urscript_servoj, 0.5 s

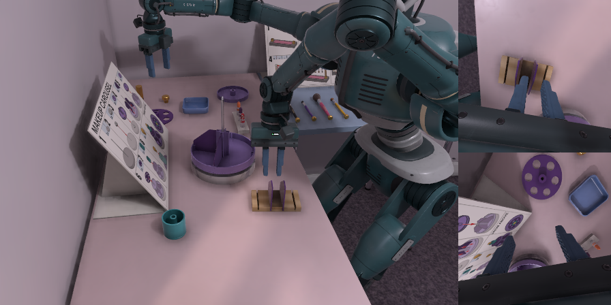R joints 103 63 -95 68 -88 99 -123, 499 -492 976, -1 -2 -100, -79 -61 2, 66. L joints 127 -4 -129 111 -64 53 158, 344 9 868, 7 16 -98, 92 -39 0, 22. Torso joints 331. Base. Camera 731 677 1441, -31 -77 -56, -93 38 0
servoj([1.7995, 1.1012, -1.6623, 1.1945, -1.5319, 1.7256, -2.1393]) # right
rq_move(102) # right
servoj([2.2178, -0.0725, -2.2575, 1.9369, -1.1084, 0.9293, 2.7636]) # left
rq_move(204) # left
set_torso([0.331])
set_base([0.000, 0.000, 0.0000])

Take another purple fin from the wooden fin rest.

servoj([2.1374, -0.1389, -2.3290, 1.9029, -1.1782, 0.8518, 2.8146]) # left
set_base([0.000, 0.000, -0.0001])
